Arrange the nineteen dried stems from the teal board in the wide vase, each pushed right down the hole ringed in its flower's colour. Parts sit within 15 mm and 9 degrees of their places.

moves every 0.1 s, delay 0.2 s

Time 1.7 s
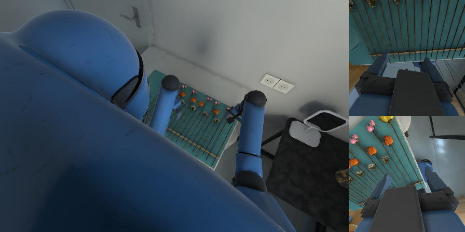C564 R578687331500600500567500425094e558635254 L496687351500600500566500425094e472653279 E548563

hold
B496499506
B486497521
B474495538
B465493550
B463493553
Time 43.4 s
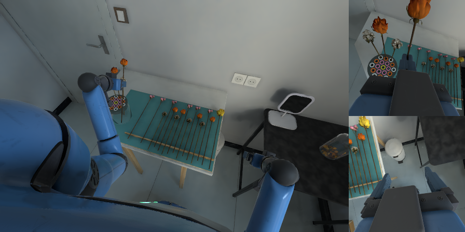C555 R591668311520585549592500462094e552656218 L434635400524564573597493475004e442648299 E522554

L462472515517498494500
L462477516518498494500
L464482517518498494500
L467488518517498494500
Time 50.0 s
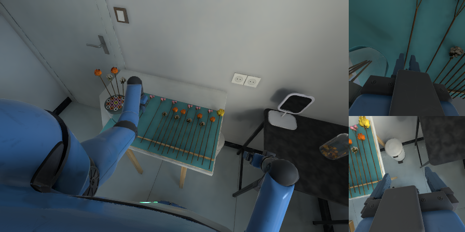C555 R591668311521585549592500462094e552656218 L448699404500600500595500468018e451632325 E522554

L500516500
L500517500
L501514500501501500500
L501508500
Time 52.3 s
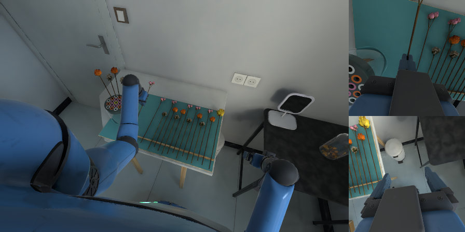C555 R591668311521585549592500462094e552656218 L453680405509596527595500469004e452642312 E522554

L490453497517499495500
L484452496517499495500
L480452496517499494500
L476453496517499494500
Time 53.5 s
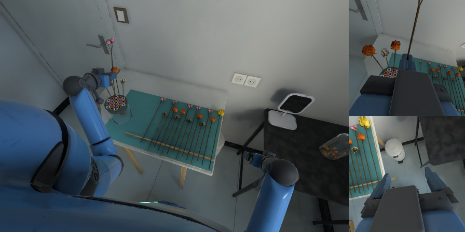C555 R591668311520585549592500462094e552656218 L425623402526544586596498473004e438648297 E522554

L480487514517499494500
L485495515515499495500
L489503515512499496500
L494508510508499498500
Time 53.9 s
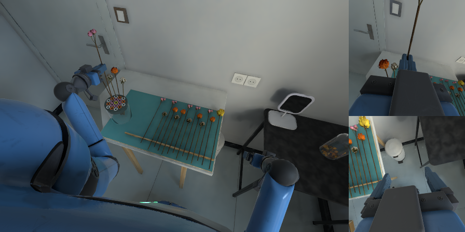C555 R591668311521585549592500462094e552656218 L415615408527518595596496474004e435648295 E522554

L498510505
L500506502501499500500
hold
hold
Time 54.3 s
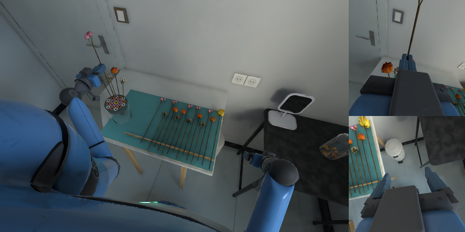C555 R591668311521585549592500462094e552656217 L413619412526508596597496474004e435649294 E522554

hold
L500505500
L501510500
L501513499
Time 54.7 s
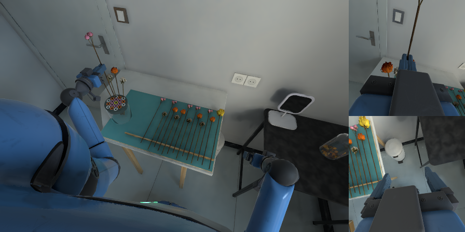C555 R591668311521585549592500462094e552656218 L413619412525508596597496475004e436649294 E522554

L501514498
L500520498
L500526498
L500532497
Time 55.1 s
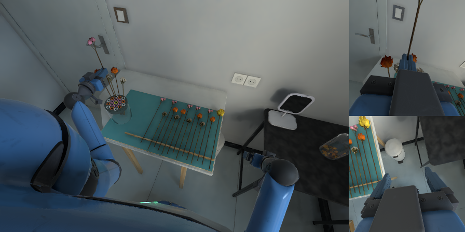C555 R591668311521585549592500462094e552656218 L413625411526508596597496475004e437650292 E522554

L501536496
L501538496
L501537496
L501531497
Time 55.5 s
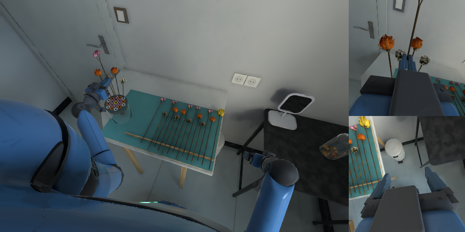C555 R591668311521585549592500462094e552656218 L413640410526508596597496475004e439651287 E522554

L500525498
L500517499
L500511499
hold
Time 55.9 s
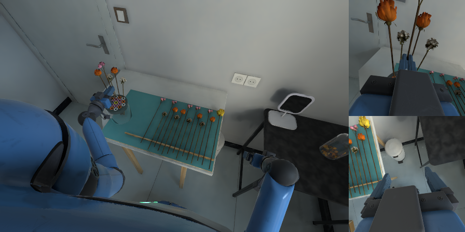C555 R591668311521585549592500462094e552656218 L414654409526508596597496475004e441652285 E522554

hold
hold
L500502500
L500502500499501500510
L500502500499501500509
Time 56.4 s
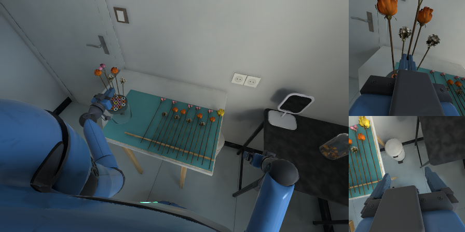C555 R591668311521585549592500462094e552656218 L413655409525507596597496475004e441652285 E522554

hold
hold
L500499498500500500504
L498498491
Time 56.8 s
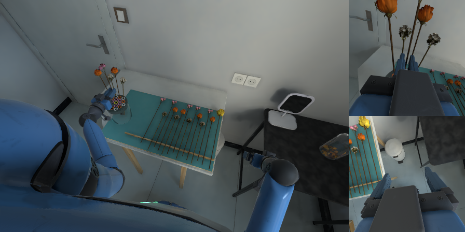C555 R591668311521585549592500462094e552656218 L414656409526508596596496474014e441652285 E522554

L497498483498500501500
L502500480493500502500
L509503482487501504500
L517506486484501505500
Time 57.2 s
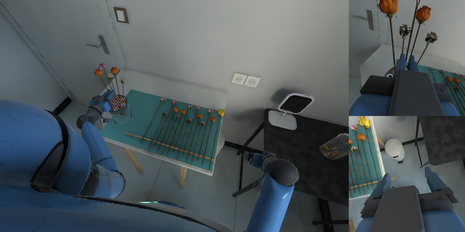C555 R591668311521585549592500462094e552656218 L413655404526511596597496474017e442653282 E522554

L523507489483501505500
L527509491482501505500
L530510493482501506500
L531511495483502506500
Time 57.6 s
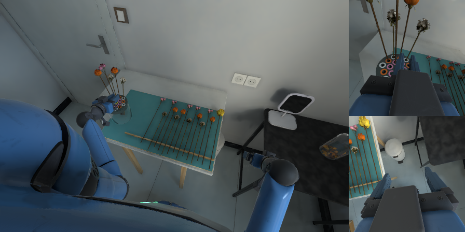C555 R591668311521585549592500462094e552656218 L421658398526536590596497474018e445654278 E522554

L531513496483502505500
L530514497483501505500
L530514498482501505500
L531515500482501505500
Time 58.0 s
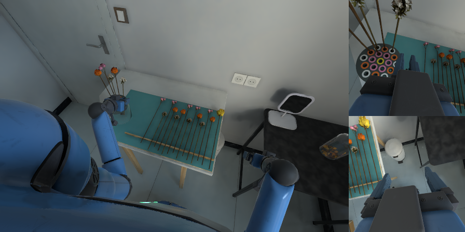C555 R591668311521585549592500462094e552656218 L435664395523560576596498473018e448654279 E522554

L530517501483501506500
L528518501483502506500
L526518501482502505500
L525519502482501505500
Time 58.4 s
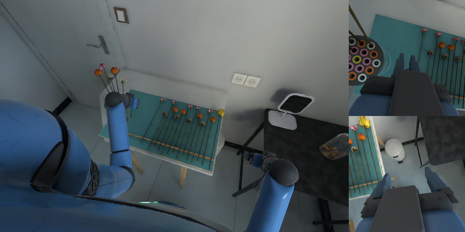C555 R591668311521585549592500462094e552656218 L448671395517580557596500472018e450653286 E522554

L523520503483501505500
L522521503483501505500
L520522503482501505500
L517523503482502505500
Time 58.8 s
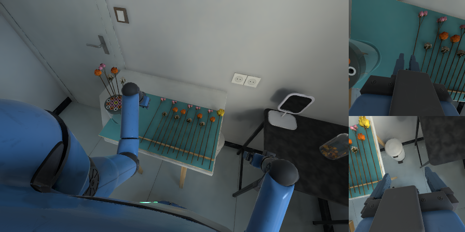C555 R591668311521585549592500462094e552656218 L459680396511594533595499470018e453649298 E522554

L515524503484501505500
L511524502486501505500
L506523501489501504500
L502519500
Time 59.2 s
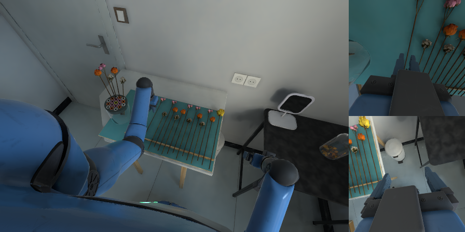C555 R591668311521585549592500462094e552656217 L467691397503600507595499469018e458641312 E522554

L501514499499500500500
L500507499
hold
hold
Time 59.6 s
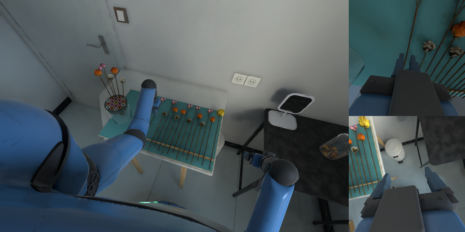C555 R591668311521585549592500462094e552656217 L468699397501600499595499468018e460637318 E522554

hold
L500508500
L500516500
L500517500
L501513500501501501500
